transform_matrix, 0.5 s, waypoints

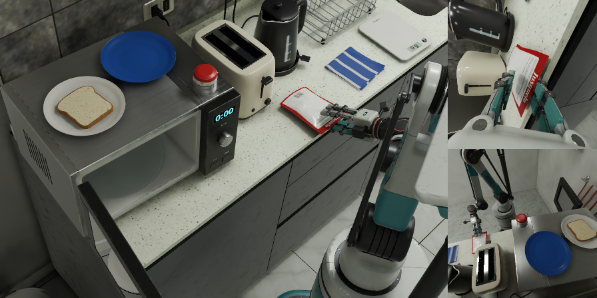R 116 -453 39, 70 -57 -43, -34 27 -90, 40. Camera 484 837 1474, -2 -62 -78, -100 -4 6
matrix: -0.627 -0.337 0.702 0.116 -0.779 0.269 -0.566 -0.453 0.002 -0.902 -0.431 0.039; gripper: 0.040

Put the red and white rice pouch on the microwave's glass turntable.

matrix: -0.621 -0.346 0.703 0.116 -0.784 0.276 -0.556 -0.453 -0.001 -0.897 -0.443 0.039; gripper: 0.000
